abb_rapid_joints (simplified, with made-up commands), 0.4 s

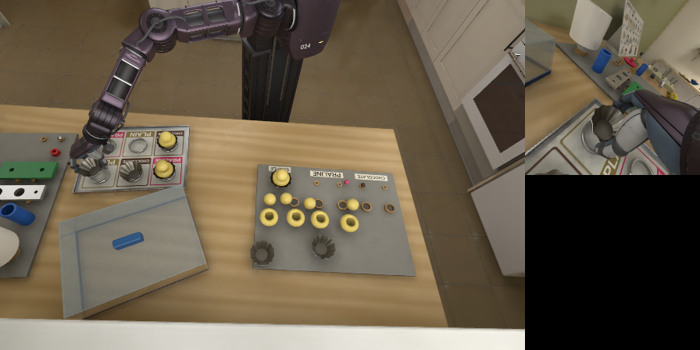R joints 69 100 -102 56 -109 41 -100, 190 -789 54, 12 -8 -99, -21 -98 5, 53, tips 12 8 105, 20 75 105, 5 71 105, -9 35 48, -18 34 44. Torso joints 646. Base. Camera 754 -566 770, -40 28 -87, 46 89 7
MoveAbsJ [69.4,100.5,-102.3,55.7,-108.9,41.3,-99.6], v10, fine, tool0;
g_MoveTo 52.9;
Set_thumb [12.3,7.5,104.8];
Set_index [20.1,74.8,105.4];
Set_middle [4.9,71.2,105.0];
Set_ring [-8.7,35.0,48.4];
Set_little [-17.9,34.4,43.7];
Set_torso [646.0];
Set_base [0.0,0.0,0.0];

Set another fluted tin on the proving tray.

MoveAbsJ [69.1,100.1,-103.0,55.7,-108.9,40.7,-98.7], v10, fine, tool0;
g_MoveTo 37.9;
Set_thumb [12.5,13.2,104.8];
Set_index [19.1,71.5,105.7];
Set_middle [5.1,68.4,105.3];
Set_ring [-8.8,35.2,48.3];
Set_little [-17.6,34.4,43.6];
Set_base [0.1,0.2,0.0];
